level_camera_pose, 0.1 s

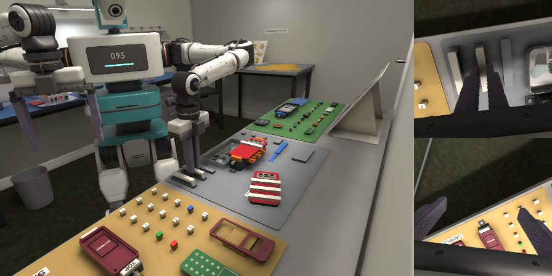R -342 226 535, 0 100 0, 96 0 29, 128. L -62 386 659, 0 100 1, 61 -1 79, 12. Camera 417, -2 40 92, 100 5 0
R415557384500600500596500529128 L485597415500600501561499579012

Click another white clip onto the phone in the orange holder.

L485596415500600501561499579000
